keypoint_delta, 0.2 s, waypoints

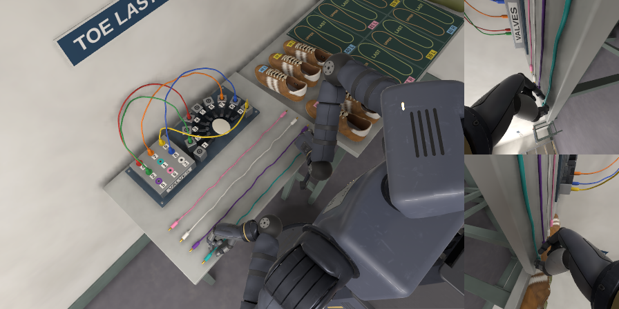R 270 1042 578, 53 61 59, -75 0 67, 4, tips 15 33 124, 16 61 126, 6 43 74, -10 40 66, -22 39 59. L -92 1042 176, -51 62 -60, 76 -1 -65, 5, tips 15 -33 124, 16 -61 126, 6 -44 74, -10 -40 66, -22 -39 59. Base. Camera 1056, -3 89 45, 100 3 0

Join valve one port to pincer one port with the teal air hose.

R500500500503500497496500503t500499500i499501500m500500500r500500500l500500500 L499500499500500501500500501t500500500i500500500m500499500r500500500l500500500 B500500500
